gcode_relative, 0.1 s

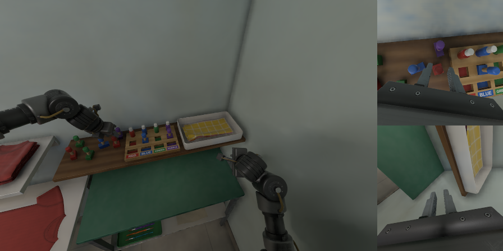R 534 -205 1084, 67 -4 -74, 74 -3 67, 18. L 644 383 1132, 45 -4 -89, -8 -100 0, 38. Base. Head 0 41. Camera 134 0 1644, 75 0 -66, 0 -100 0

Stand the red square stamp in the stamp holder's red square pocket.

T2 G91 G1 X0.1 Y0.1 Z-4.6
